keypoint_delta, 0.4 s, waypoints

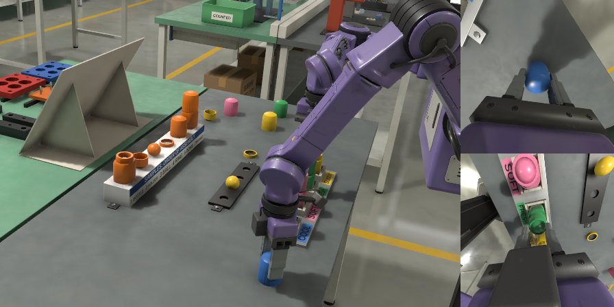R 253 556 1251, 0 100 0, -94 0 35, 33. L 138 646 882, 1 100 0, 24 0 -97, 46. Base. Camera 682, 4 42 90, 100 -9 0

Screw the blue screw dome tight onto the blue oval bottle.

R498489539536499487466499513 L502464511499499507502499491 B500500500
